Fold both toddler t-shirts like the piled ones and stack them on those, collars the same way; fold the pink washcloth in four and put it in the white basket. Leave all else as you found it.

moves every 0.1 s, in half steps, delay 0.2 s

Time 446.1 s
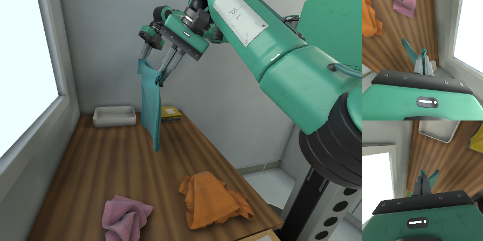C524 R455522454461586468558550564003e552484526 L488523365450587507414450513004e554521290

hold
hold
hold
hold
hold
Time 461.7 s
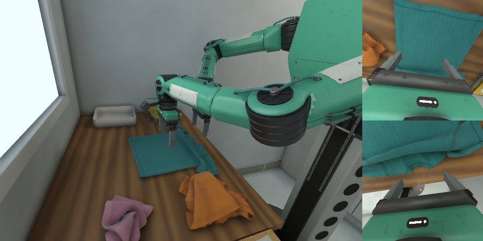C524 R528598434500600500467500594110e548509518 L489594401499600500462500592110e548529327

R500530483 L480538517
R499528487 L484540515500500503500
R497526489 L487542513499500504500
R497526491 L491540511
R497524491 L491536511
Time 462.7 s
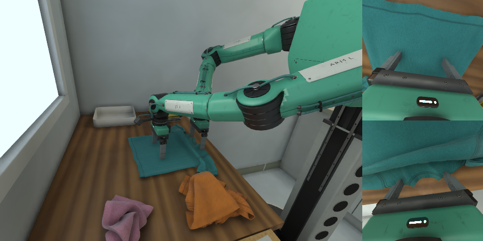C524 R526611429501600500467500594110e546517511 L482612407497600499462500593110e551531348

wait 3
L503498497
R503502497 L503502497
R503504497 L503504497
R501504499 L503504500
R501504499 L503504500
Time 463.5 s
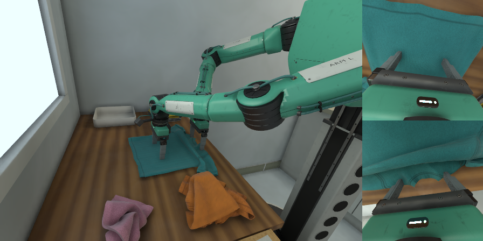C524 R526611429500600500467500594110e546517511 L482612407497600499462500592110e551532348

R501504499
hold
R503504500
L500502497
R507504501 L496504496
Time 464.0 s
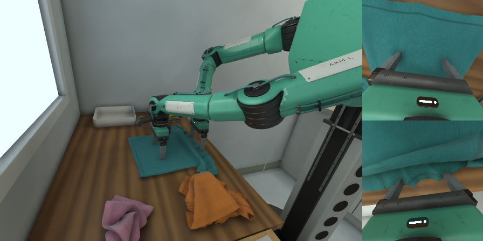C524 R526612429500600500467500594110e546517511 L482613407497600498462500593110e551531349

R511504503 L494504494
R516504504 L493502493
R516504504 L492502491
R516504504 L490502493
R516504504 L492504494
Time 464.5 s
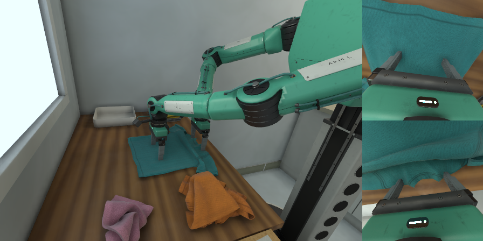C524 R528612430500600500467500595110e547517512 L480613406497600499462500592110e551530351

R516504504 L493504493
R514504506 L493502493
R513504504 L493502493
R514504503 L493504493
R516504504 L493504493
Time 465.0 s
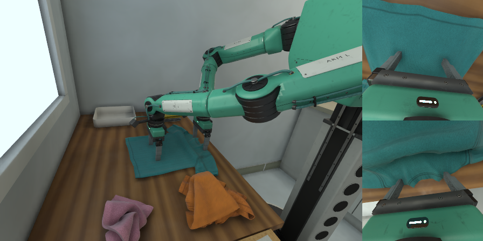C524 R530612431500600500467500595110e548517513 L477613405497600499462500592110e551529354

R516504504 L492502491
R516504504 L492502491
R514504503 L492502491
R514504503 L493502493
R516504504 L494504494
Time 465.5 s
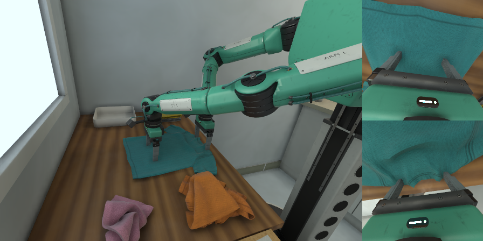C524 R533612432500600500467500595110e549518514 L475612404497600499462500592110e551526358

R516504504 L496502493
R513504504
L500502494501500501500
hold
L504502496
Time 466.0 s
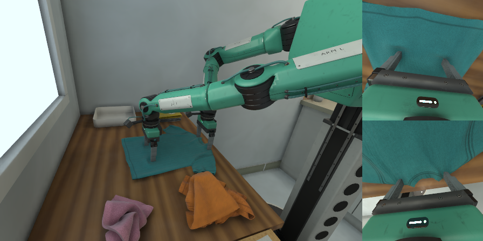C524 R535612432500600499467500595110e550518515 L473612403497600498462500592110e552524364

R501498499500500500500 L506498497500500500500
hold
hold
R500498497500500500500 L507498496500500500500
hold
R500494500500498500490 L506490497501500501490
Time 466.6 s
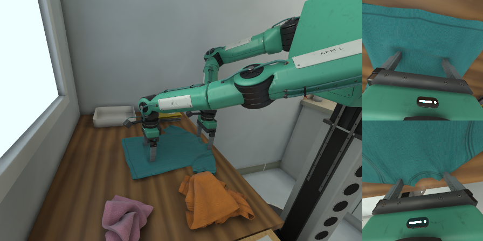C524 R535612432500600499467500595110e550518515 L473612403497600499462500592110e552523364

R497480500500498500490 L511478497499500504490
R494468500500496500490 L518466493497498506490
R494462497501496499460 L523460494499498504460
R491450503503494500460 L527444496499498507460
R486430503501492501460 L534426500497498508460
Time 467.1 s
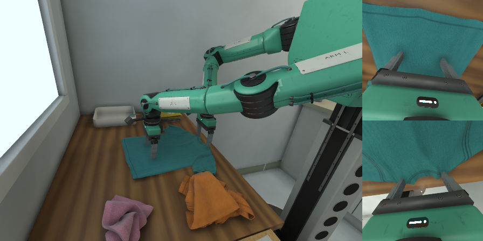C524 R534607432500600499465501594089e549515516 L475608403495600497461501592090e549528348

R483424503500490500476 L535420499496498510475
R486434500500492500500e493462507 L531430497497498508500e489484455
R492458500501496499500 L520456497497498506500
R497484500501498499500 L509480497
hold
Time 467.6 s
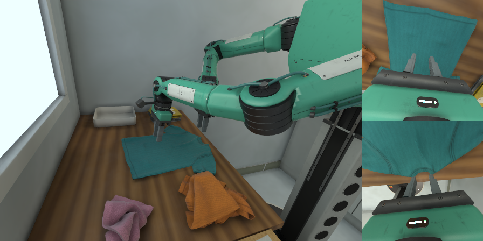C524 R530591433500600500459500591035e548506519 L482591403487599495459500591035e547526332

R503500500
hold
hold
R501498496
R501498493 L503500492 B500500498
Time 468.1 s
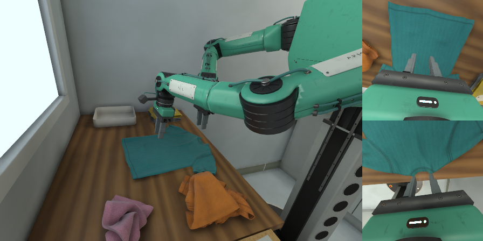C524 R530590433500600500459500591035e548506519 L483590403487599494459500591035e547526332

R502498487500498500500 L504500484500498500500 B501499495
R503498483500496500500 L504498476500496500500 B502498492
R502498479500496500500 L504496470500496500500 B502497490
R499500473500494500500 L507498465500494500500 B502497488
R500498466499494501500 L509498458500494500500 B503496485
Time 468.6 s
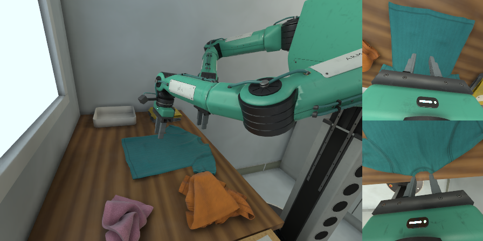C524 R530590433501600500459500591035e548507519 L483590402487599494459500591035e545527331

R502498462500494503500 L509498452501492501500 B504496483
R502498459500492500500 L509498446501492501500 B504495481
R502500456500490500500 L510498442500492500500 B504495480
R502498453500490500500 L512498438499492499500e505502451 B504495478
R502498451500492500500e468504456 L512498435500490500500e506500443 B504495477
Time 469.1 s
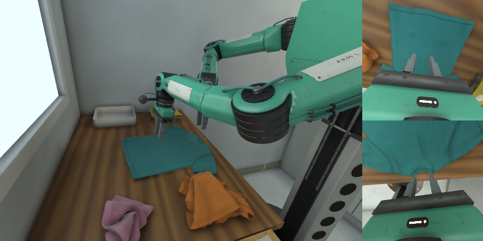C524 R529590433500600500458500591035e549509520 L483590402487599494458500591035e541530327

R500498449500492500500 L512498432500490500500 B505494476
R500498449500490500500 L513498434500490500500 B505494476
R502498448500490500500 L513498434500490500500 B505494476
R502498451500490500500 L512498435500490500500 B504494477
R502498451501490501500 L512498435500490500500 B505494477
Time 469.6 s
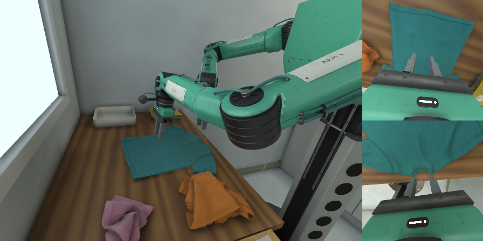C524 R529590432501600500458500591035e549511520 L483590402487599494458500591035e534531323

R502498453501490501500 L512498438500492500500 B504494477
R500498455499492501500 L510500442500492500500e510496451 B504495478
R502498459499492501500 L509500446499492499500 B504495480
R503498463500492500500 L509496452499492499500 B504496483
R502500467500494500500 L507498456500494500500 B503496485
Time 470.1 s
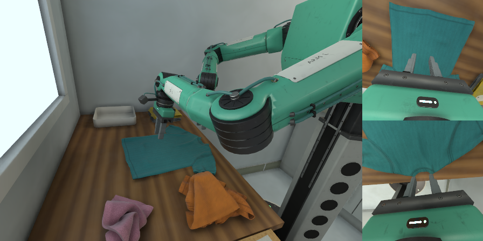C524 R530590432500600500458500591035e550514520 L483590402487599494458500591035e529531320

R500498472500496500500 L507498462500496500500 B502497486
R502498476500496500500e486498480 L506498469500496500500 B502497488
R503498483500496500500 L504498479500496500500 B502498492
R501498490 L503500486 B502499495
R500498494 L503498492
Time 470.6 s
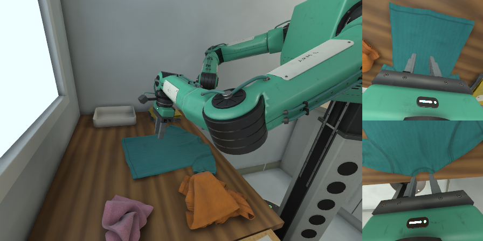C524 R530590433500600500458500591035e551514520 L483590402487599494458500591035e527531319

hold
hold
hold
hold
hold
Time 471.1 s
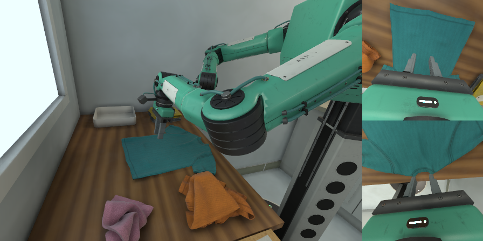C524 R529590432500600500458500591035e551514520 L483590402487599494458500591035e526531319

hold
Re499504501 L503496500e497504503
R503496500e499506501 Le496508501
Re497510503 Le496514501
Re497512503 Le494516500
Re497516503 Le493520501
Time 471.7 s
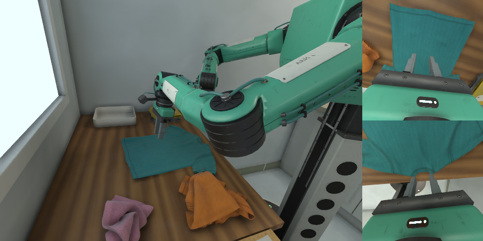C524 R529590432500600500458500591035e550515520 L483590402487599494458500591035e526532319

Re496518504 Le492522500
Re496520504 Le492526500
Re496520504 L501496499e492526500
Re496520504 Le492526500
R500498500e496522504 Le490526501
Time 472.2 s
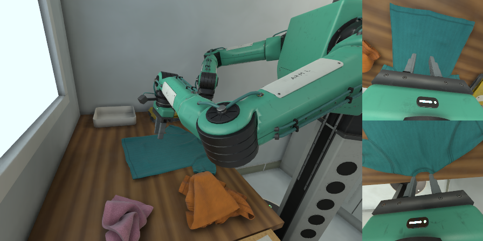C524 R529590432500600500458500591035e549520521 L483590402487599494458500591035e524538318

Re497522503 Le491526503
Re497520503 Le491524503
Re497518503 L503498500e491522503
R503500500e499516501 Le494518503
Re499512501 Le496516504
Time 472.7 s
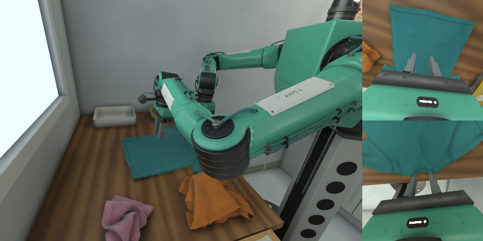C524 R529590432500600500458500591035e548525522 L483590401487599494458500591035e522545318

Re497510500 L501500501e496512504
Le496510504
hold
L503498500
hold
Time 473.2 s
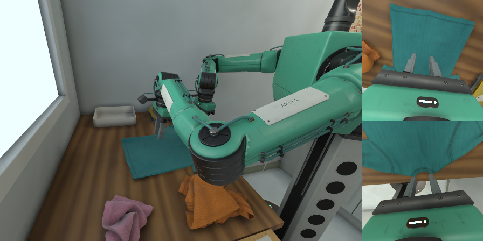C524 R529590432500600500458500591035e548527523 L482590402487599494458500591035e521548318

hold
hold
R486504517 L484504507
R470508535 L466508517499500501500
R459512552 L450510527
R452514559 L443512531499500504500
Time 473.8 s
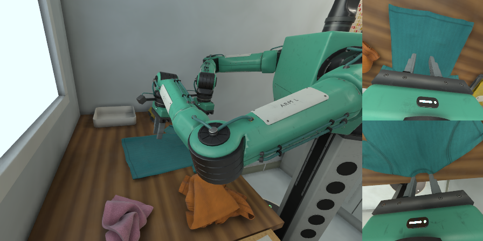C524 R526591435500600500458500591035e550527525 L479591403487599494458500591035e520547321

R446516565 L438514534
R443516567500498500500 L435514533499500504500
R442516569 L430514535500498506500
R442516569e517494520 L430516535500498506500e487484566
R443514565 L435516533499500504500
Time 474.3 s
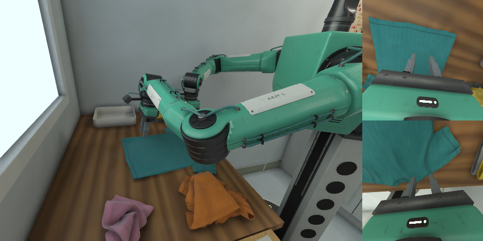C524 R510596454501600500457501590035e556528533 L460596413484598492457500590035e517546335

R447512560 L439512529499500504500
R457512551 L449512525
R464508541 L460508520500500503500
R480504522 L477502511
L493498501500500503500
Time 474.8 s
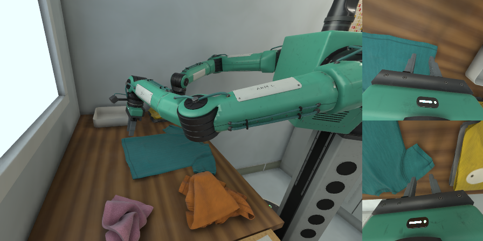C524 R498599468500600500457501590035e559527536 L446599420482598491457501590035e515542351

hold
hold
R494510497 L499514504
R489526494501498501500 L494530506503500497500
R484538493 L493542507
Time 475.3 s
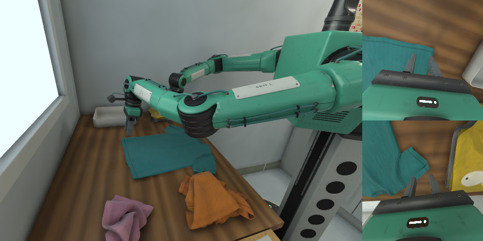C524 R497601468500600500457500590035e558528536 L445601420482598491457500591035e515543352

R482540490 L489542506504500496500
R483538491 L491540508
R487530493 L494534506503500497500
R494518494 L500520503
hold
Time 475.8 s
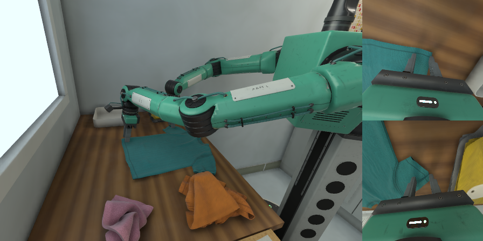C524 R492610467500600500457500590035e556533531 L443611422485599493457500590035e517546360

hold
hold
hold
hold
Re494492497
R501498501
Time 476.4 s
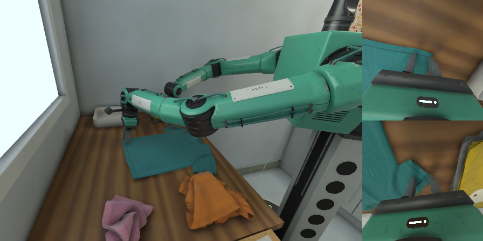C524 R492611466500600500457500590035e556534531 L443612422485599494457499590035e517546360

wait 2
L501498499
hold
R501500499
R501502499 L501500499
R501504499 L501504499
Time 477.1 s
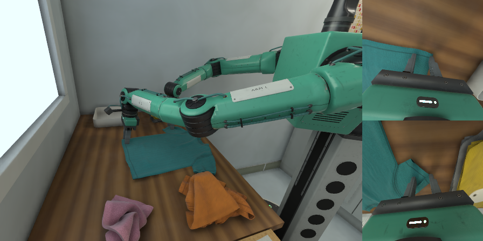C524 R492611467500600500457500590035e555532531 L443612422485599494457499590035e517546360

R501504499 L503506497
R501504499 L501506499
hold
R501506499
hold
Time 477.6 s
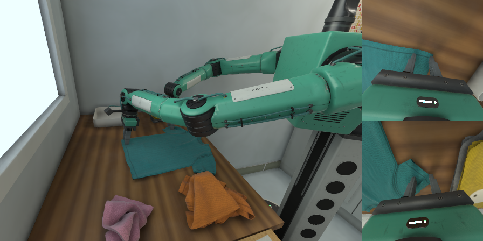C524 R492611467499600500457499590035e555533531 L442612422485599494457499591035e517546361

R501504499500500500494 L501506499500500500494
hold
R501506499
L503504497
R501504499500500500495 L503504497500500500495
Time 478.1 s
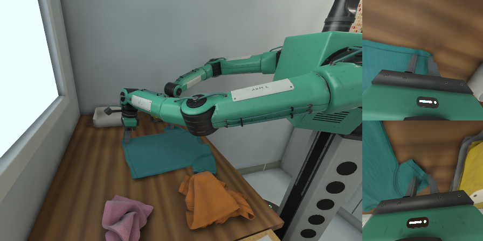C524 R492611467499600501457499590029e555533531 L442612422485599493457500591029e517546361

hold
L501506499
hold
R503506497499500499495 L501504499501498499494
hold
R504504499 L501504499501500501500
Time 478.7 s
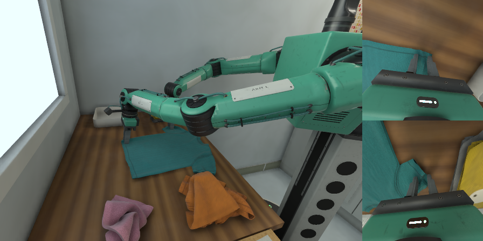C524 R492611467499600500457499590020e555533531 L442612422486599493457500590019e517546362

L503506497
R501504499500500500494 L503506497500500500495
hold
R501506499 L501504499
hold
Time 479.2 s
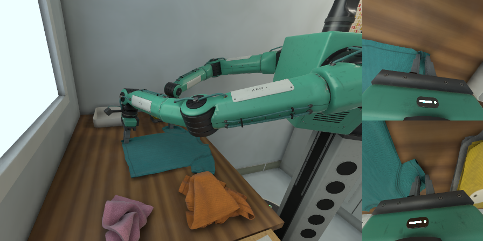C524 R492611467499600500457499590014e555533531 L442612422486599494457500590014e517546361

R503504497500500500496 L501504499500500500496
hold
L503506497
hold
R503506500500500497496 L503504497500500500496
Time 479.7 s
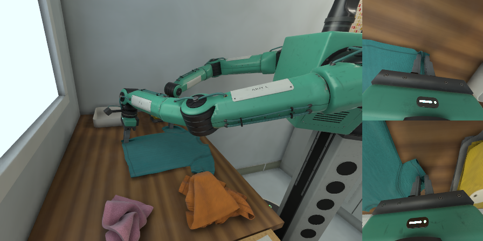C524 R492611467499600500457499590011e555533531 L442612422486599493457500590011e517546361

hold
R503504497500500500500 L501506499500500500503
hold
L503506497500500500495
L503504497
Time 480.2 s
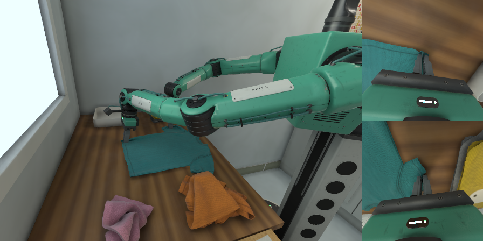C524 R492611467499600500457499590005e555533531 L442612422486599493457500590006e517546362

hold
L503506497
hold
hold
hold
R503506500
hold
L503504497
R503504497
L503506497
hold
hold
R503506500
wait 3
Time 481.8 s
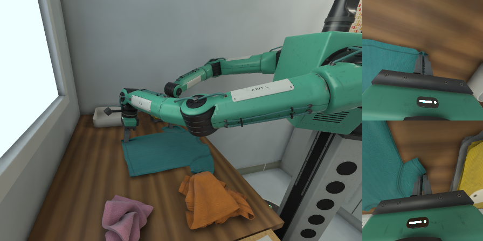C524 R492611467499600500457499590005e555533531 L442612422486599494457500590003e517546361

hold
R503504497
hold
L503504497
R503506500
hold
R504504499 L503506497
hold
hold
R501506499
hold
hold
R501504499
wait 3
L503504497
hold
L503506497
R503506500
hold
R501504499500500500495
hold
